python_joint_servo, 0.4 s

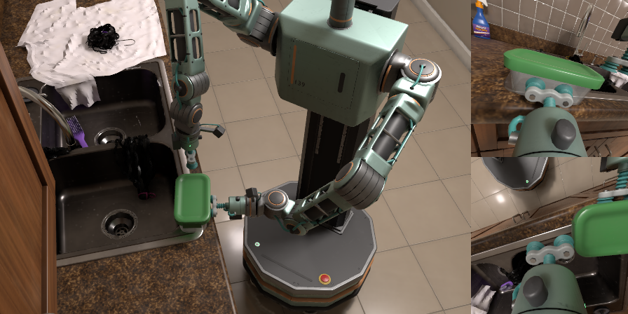R joints 141 14 17 123 23 -19 46, 448 -237 233, -1 0 -100, 76 65 -1, 40. L joints 84 2 31 92 -64 33 81, 534 -126 182, 56 -83 0, -83 -56 0, 40. Torso joints 723. Camera 1261 420 1386, -57 -35 -74, -53 85 0
right.servo_j([2.454, 0.253, 0.293, 2.152, 0.405, -0.339, 0.799])
right.gripper.move(0.040)
left.servo_j([1.470, 0.027, 0.538, 1.602, -1.122, 0.572, 1.416])
left.gripper.move(0.040)
torso.move(0.723)

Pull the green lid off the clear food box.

right.servo_j([2.400, 0.175, 0.367, 1.961, 0.421, -0.476, 0.916])
left.servo_j([1.491, 0.075, 0.506, 1.714, -1.182, 0.573, 1.332])
